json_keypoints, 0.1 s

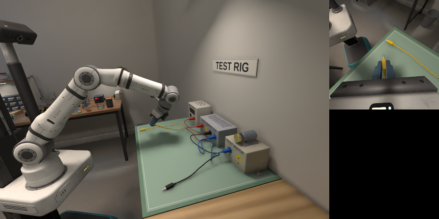R 522 302 86, -57 22 -79, 36 93 -1, 11. Camera 760 -465 442, -19 92 -33, 98 17 -9
{"arm": {"points": [591.4, 275.9, 180.2, 516.7, 287.4, 85.6, 528.1, 316.6, 85.4]}}

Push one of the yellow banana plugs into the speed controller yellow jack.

{"arm": {"points": [605.2, 250.5, 184.9, 542.3, 290.4, 90.3, 555.5, 305.7, 90.2]}}
